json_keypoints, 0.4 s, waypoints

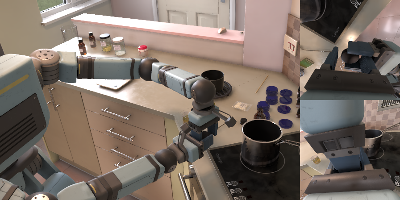R 673 332 137, 42 91 0, 91 -42 0, 44. L 675 334 145, 0 0 -100, -43 -90 0, 60. Camera 994 -487 833, -46 72 -52, 87 47 -11
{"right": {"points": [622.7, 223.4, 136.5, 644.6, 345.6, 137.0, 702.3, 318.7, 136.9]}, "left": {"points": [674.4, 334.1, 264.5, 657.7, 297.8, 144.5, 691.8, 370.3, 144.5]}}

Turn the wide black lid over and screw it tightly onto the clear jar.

{"right": {"points": [622.8, 223.7, 136.7, 646.9, 344.7, 136.3, 699.3, 320.5, 137.3]}, "left": {"points": [675.4, 334.4, 263.9, 662.4, 307.7, 144.1, 687.2, 360.3, 143.8]}}
